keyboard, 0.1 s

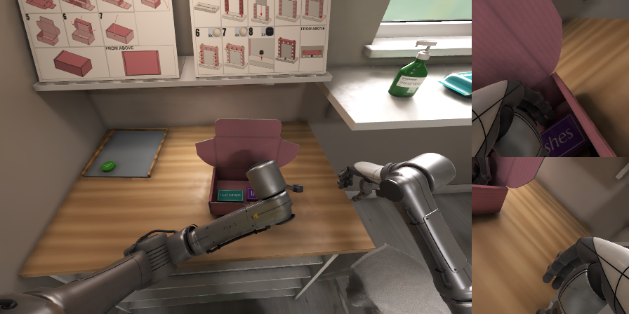R 368 551 395, 0 100 0, -31 0 95, 36, tips 14 25 134, 25 77 135, 7 77 135, -11 77 132. L 87 579 413, 0 100 0, -2 0 -100, 64, tips 12 -10 134, 25 -91 136, 7 -91 136, -11 -92 131. Base. Head 2 45. Camera 1372, 0 71 71, 100 0 0

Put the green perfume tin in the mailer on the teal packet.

L> a3 r25 s1 i2
